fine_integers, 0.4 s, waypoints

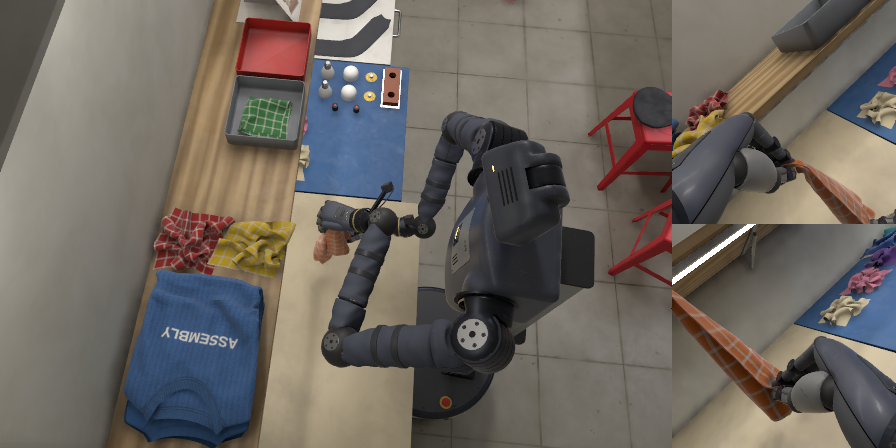R 378 -146 170, 68 67 -31, 70 -72 0, 0, tips 15 41 125, 21 52 126, 4 48 126, -12 47 121, -28 49 110. L 440 -108 368, 23 -10 -97, -95 19 -24, 0, tips 13 -37 126, 19 -49 125, 5 -47 124, -13 -47 122, -27 -49 109. Base. Camera 326 503 1784, 6 -39 -92, -98 -19 1
37807,-14609,17042,-20676,-8407,-15067,0,1512,4125,12533,2121,5166,12606,405,4774,12618,-1214,4707,12119,-2761,4918,10967,43983,-10845,36758,-19048,23304,-3408,0,1343,-3700,12556,1898,-4943,12518,461,-4683,12449,-1267,-4673,12183,-2718,-4930,10918,0,0,0

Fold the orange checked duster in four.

37806,-14609,17043,-20676,-8407,-15067,0,1727,6673,11508,1961,3709,12021,474,4056,12252,-1212,4688,12110,-2751,4997,10966,43986,-10850,36739,-19049,23302,-3407,0,1772,-6417,11494,1948,-3501,11918,491,-4255,12247,-1266,-4740,12182,-2708,-4952,10916,2,0,1
